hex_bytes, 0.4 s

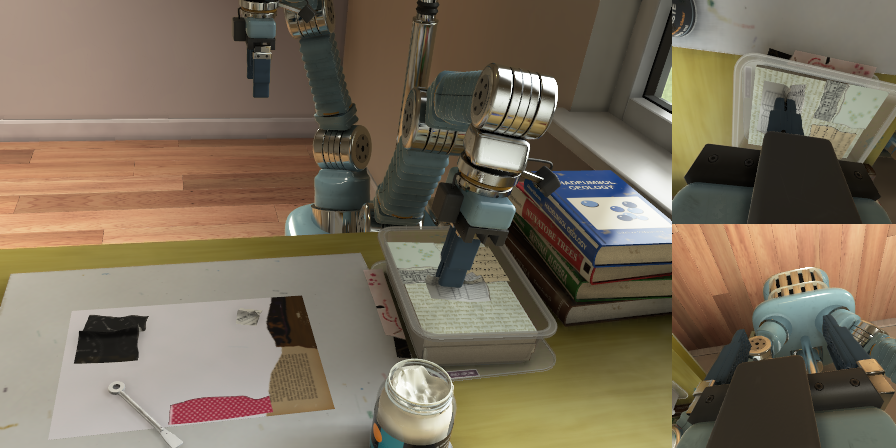R -114 413 1212, 0 100 0, -22 0 98, 94. L 177 451 667, -13 99 -2, -17 0 99, 2. Camera 1295, 4 51 86, 100 -8 0

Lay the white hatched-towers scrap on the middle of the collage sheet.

800800800800800800000B307E285E7FB8177DEF78
